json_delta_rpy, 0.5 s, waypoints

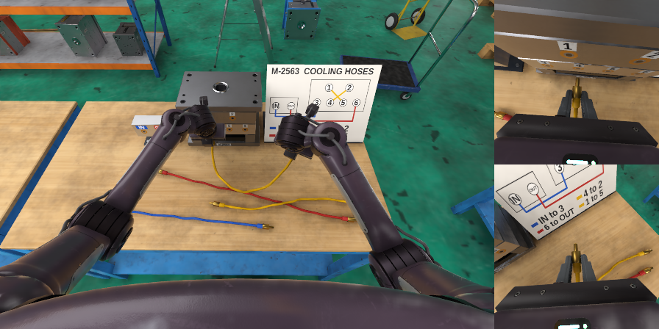R 562 -159 1005, 44 -26 -86, -50 -86 1, 17. L 661 128 932, 42 0 -91, 0 -100 0, 17. Base. Head 0 56. Camera 128 0 1568, 55 0 -83, 0 -100 0

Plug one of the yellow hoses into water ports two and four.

{"right": {"position": {"x": -0.4, "y": 0.1, "z": 0.3}, "grip": 0.00}, "left": {"position": {"x": 11.6, "y": 1.1, "z": 0.1}, "grip": 0.00}, "base": {"forward": 0.1, "left": 0.0, "turn_left": 0.0}}
